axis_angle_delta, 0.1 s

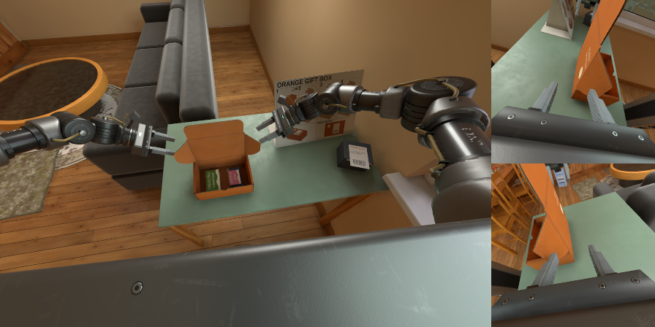R 586 -118 169, -5 84 -55, 100 4 -3, 58. L 562 234 169, 5 -84 -54, -100 -8 4, 58. Base. Head -6 58. Camera 120 -7 707, 53 -6 -85, -10 -99 0

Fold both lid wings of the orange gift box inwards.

right position: -2.1 1.7 0.0; rotation: 0.98 -0.02 0.17 5.1
left position: -1.8 -1.9 0.0; rotation: -0.98 -0.08 -0.19 4.6
base: 0.0 0.0 0.0
